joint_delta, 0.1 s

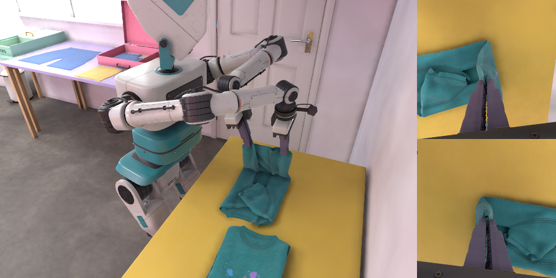R joints 108 -7 -104 62 -63 74 56, 488 136 175, 2 21 -98, 15 -97 -21, 4. L joints 114 22 -98 124 -81 94 -74, 354 106 177, 22 23 -95, -15 97 20, 4. Torso joints 311. Base. Camera 790 -758 811, -49 68 -54, 82 58 -1

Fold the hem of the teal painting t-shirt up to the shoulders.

R500526500525498495499497 L497469501477502503506497 B500500500
